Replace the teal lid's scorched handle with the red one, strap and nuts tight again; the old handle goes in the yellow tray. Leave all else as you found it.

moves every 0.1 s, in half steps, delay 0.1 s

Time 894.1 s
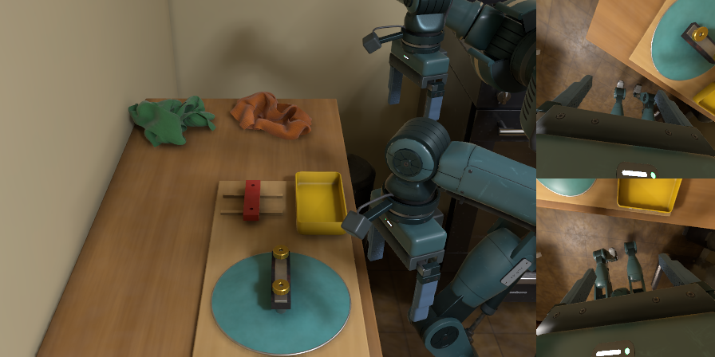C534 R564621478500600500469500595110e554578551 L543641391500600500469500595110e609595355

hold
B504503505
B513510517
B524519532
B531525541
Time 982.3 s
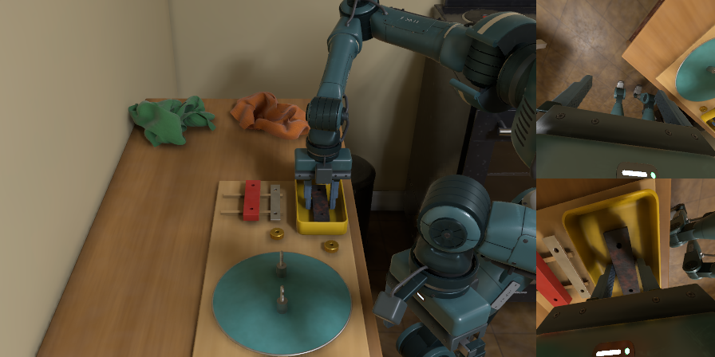C534 R527681491500600500600500499042e551604558 L545641361500600500456500590110e615595334

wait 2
R500482500
R497462501
R483440501
R465434504
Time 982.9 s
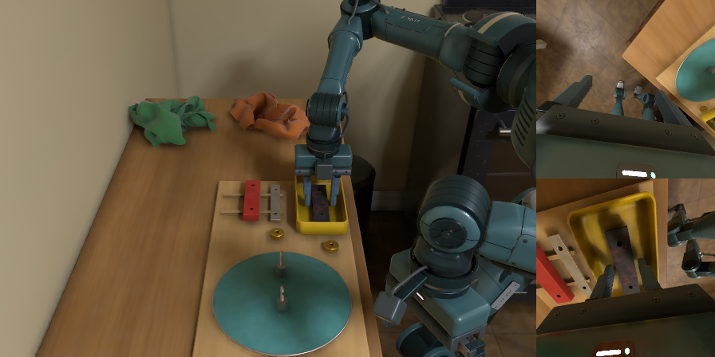C534 R527678491500600500600500499042e552603559 L545641361500600500456500590110e615595334

R433448505
R410470508
R398486509
R398492509500502500500e468486464
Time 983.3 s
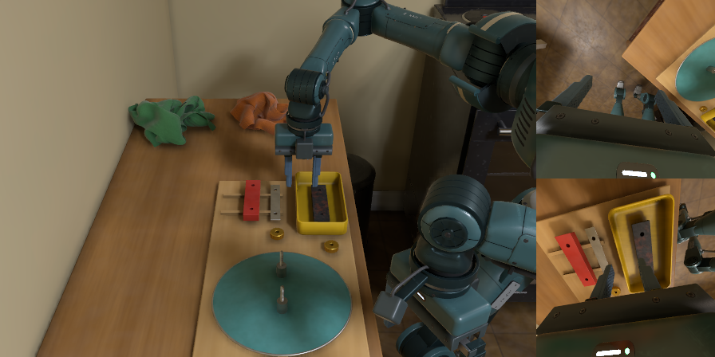C534 R515667492500600500600500499042e550601557 L546641361500600500456500590110e615595334

R402506510
R415518508
R445532506
R473532502
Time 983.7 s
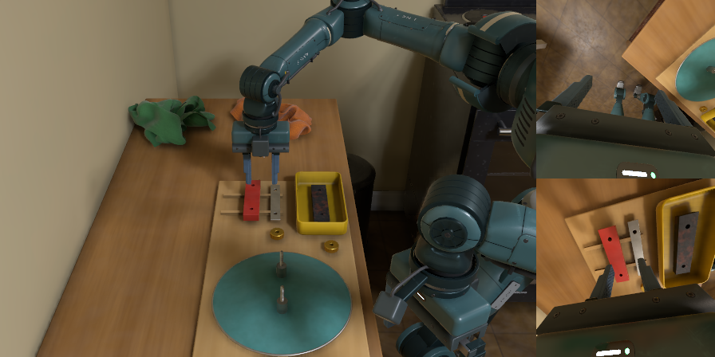C534 R495668494501600499600499498042e543599549 L545641361500600500456500590110e615595334

R493522500
hold
R500502500
hold
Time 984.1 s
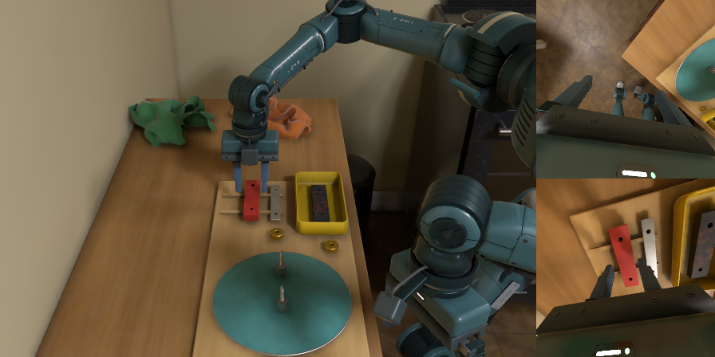C534 R491672494500600500600499498042e542600547 L545641361500600500456500590110e615595334

R500504500
R502516501
R503530499
R503538499
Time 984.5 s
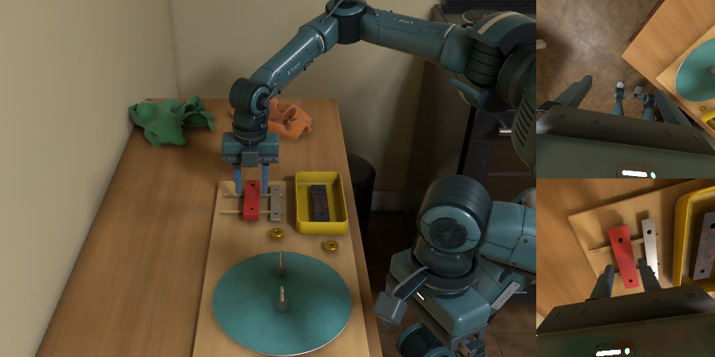C534 R492674494500600500600500498042e541601547 L546641361500600500456500590110e615595334

R500534500
R500522500
R500510500
R500504500
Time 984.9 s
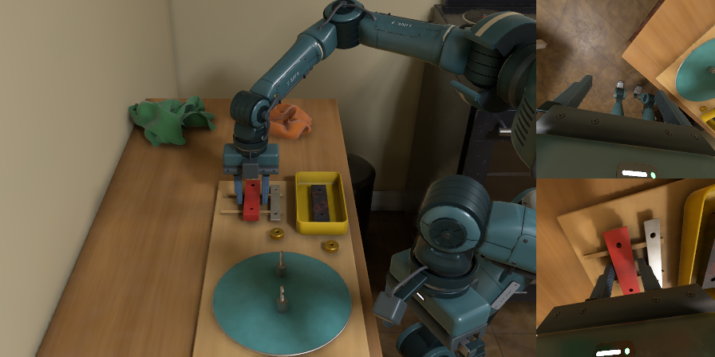C534 R492680494500600500600500498042e541603546 L545641361500600500456500590110e615595334

hold
hold
R501500498502500501482
hold
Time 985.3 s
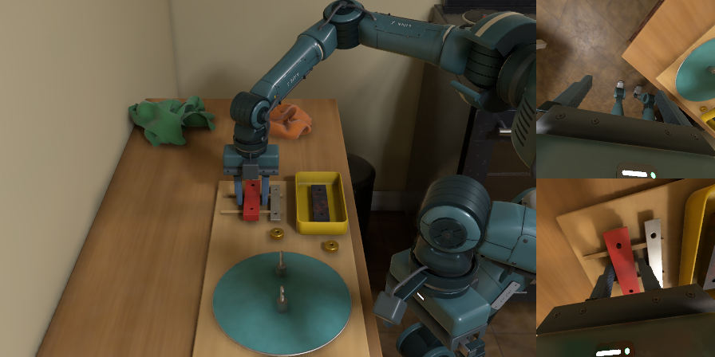C534 R491681494500600500600500498042e541603546 L545641361500600500456500590110e615595334

hold
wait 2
R499498502500500500492
hold
hold
